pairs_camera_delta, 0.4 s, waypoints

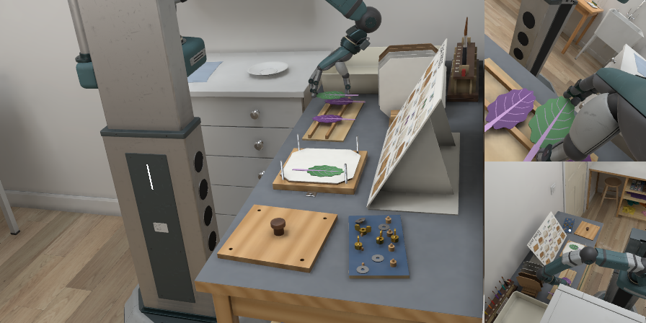R 271 -209 1799, 8 96 28, -97 1 23, 82, tips 15 1 124, 21 100 126, 4 95 125. Base. Camera 711, -12 -89 -44

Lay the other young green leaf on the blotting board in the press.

position x=-2 y=-57 z=-21 rotation rx=-6.9 ry=+13.1 rz=-0.7 grip=-2 thumb thumb_x=+0 thumb_y=+2 thumb_z=+0 index index_x=+0 index_y=-1 index_z=+0 middle middle_x=+0 middle_y=-1 middle_z=+0 | base forward=+0 left=+0 turn_left=+0.0
